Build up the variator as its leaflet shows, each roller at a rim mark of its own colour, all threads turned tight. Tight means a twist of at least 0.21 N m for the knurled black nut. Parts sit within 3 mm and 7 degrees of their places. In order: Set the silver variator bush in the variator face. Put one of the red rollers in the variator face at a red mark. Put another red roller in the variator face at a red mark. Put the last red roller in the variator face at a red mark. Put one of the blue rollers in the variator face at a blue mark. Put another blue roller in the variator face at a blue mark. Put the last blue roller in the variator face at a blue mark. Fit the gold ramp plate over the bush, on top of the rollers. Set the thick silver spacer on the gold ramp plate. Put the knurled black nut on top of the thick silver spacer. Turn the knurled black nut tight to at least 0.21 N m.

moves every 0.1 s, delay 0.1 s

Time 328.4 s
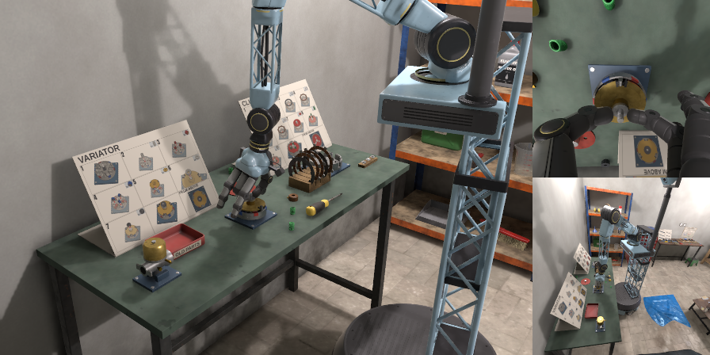C525 R486694628484598508435495424021t500475658i530602673m500520660r470601673e511512619

Rt500490500i500514490m500510500r500514490
Rt500494500i500510492r500511492
Ri500507494r500508494
hold
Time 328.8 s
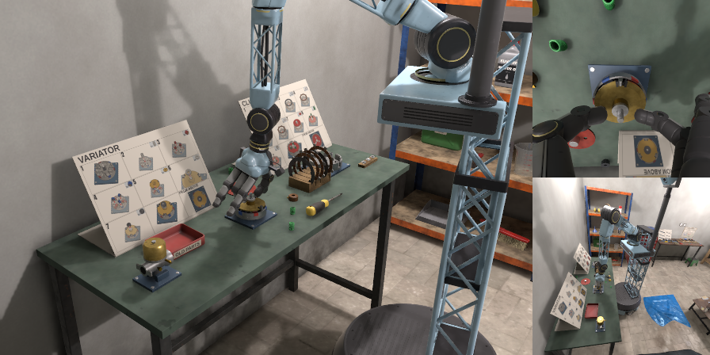C525 R486694628484598508435495424042t500466658i530622660m500531660r470620661e511511619

Ri500505496
Ri500505496r500501499
R501495500
R501487500500501500500r500502498
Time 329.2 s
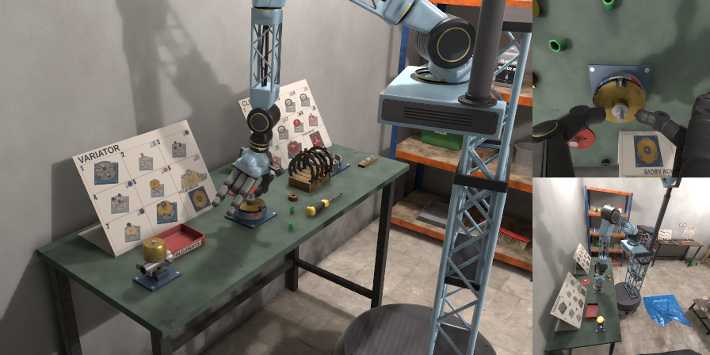C525 R486694628484598508435495424045t500465658i530622659m500533660r470623658e511511619

R501475501499505501500
R501465503499511502500
R503462507497522504500
R505466510495533506500
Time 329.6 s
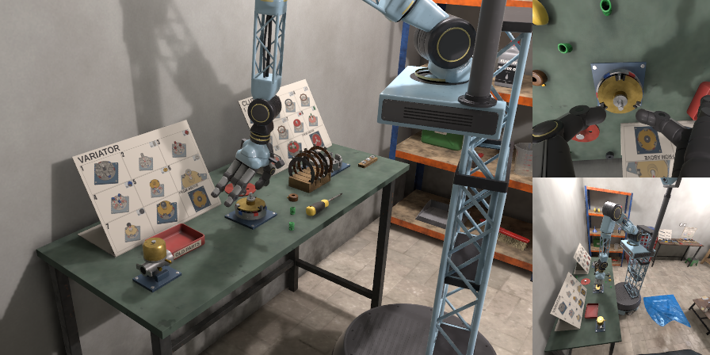C525 R486685628483598508430494429045t500465658i530625657m500533660r470623659e516503618

R508476514494541507500
R508486515493543507500
R508494513492542507500
R506498512492537507500e502499542
